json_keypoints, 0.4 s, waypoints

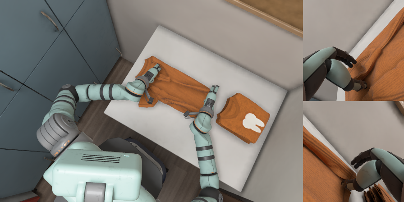R 605 -65 28, 60 11 -79, 76 20 61, 44, tips 13 14 104, 18 70 105, 3 70 105. L 503 194 33, 34 6 -94, -93 -10 -35, 48, tips 13 -9 105, 18 -69 106, 3 -69 106. Base. Camera 190 -46 1146, 18 15 -97, 64 -76 0
{"right": {"points": [532.8, -78.1, 123.1, 581.0, -71.2, 8.9, 629.6, -58.2, 48.0], "thumb": [12.6, 13.6, 104.3], "index": [17.6, 70.0, 105.3], "middle": [3.3, 69.8, 105.2]}, "left": {"points": [461.7, 186.9, 145.9, 471.0, 191.1, 21.6, 534.3, 197.6, 45.1], "thumb": [12.6, -8.8, 104.6], "index": [17.8, -69.2, 105.6], "middle": [3.2, -69.2, 105.5]}, "base": [0.0, 0.0, 0.000]}

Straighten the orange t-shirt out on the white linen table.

{"right": {"points": [533.1, -78.4, 121.3, 575.4, -73.3, 2.3, 635.8, -57.1, 50.9], "thumb": [13.3, -0.8, 104.1], "index": [17.6, 70.5, 105.7], "middle": [3.3, 70.3, 105.1]}, "left": {"points": [462.2, 186.7, 145.6, 470.2, 190.8, 20.9, 535.9, 197.5, 45.2], "thumb": [12.9, -8.0, 104.3], "index": [18.1, -70.6, 105.2], "middle": [3.2, -70.6, 105.2]}, "base": [0.1, 0.0, 0.000]}
